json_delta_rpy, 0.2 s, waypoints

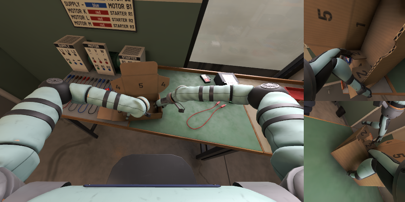R 458 -49 871, 22 7 -97, -5 100 6, 13, tips 12 26 104, 18 51 105, 3 52 105. L 413 152 917, -9 52 -85, -98 -18 0, 81, tips 13 21 98, 18 -100 98, 4 -100 99. Base. Head 0 50. Camera 98 -1 1432, 59 0 -80, 0 -100 0

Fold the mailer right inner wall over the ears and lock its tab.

{"right": {"position": {"x": 6.6, "y": 3.6, "z": 4.3}, "rotation": {"roll": -3.2, "pitch": 0.8, "yaw": 1.0}, "grip": 0.13, "thumb": {"thumb_x": -0.3, "thumb_y": 0.2, "thumb_z": -0.4}, "index": {"index_x": 0.0, "index_y": -1.0, "index_z": 0.0}, "middle": {"middle_x": -0.3, "middle_y": 0.8, "middle_z": 0.0}}, "left": {"position": {"x": 1.8, "y": 0.7, "z": -2.7}, "rotation": {"roll": 0.1, "pitch": 0.5, "yaw": 1.2}, "thumb": {"thumb_x": 0.8, "thumb_y": 0.1, "thumb_z": -0.6}, "index": {"index_x": -5.0, "index_y": 7.6, "index_z": 2.8}, "middle": {"middle_x": 6.1, "middle_y": -0.2, "middle_z": -1.1}}, "base": {"forward": 0.1, "left": 0.0, "turn_left": 0.0}}
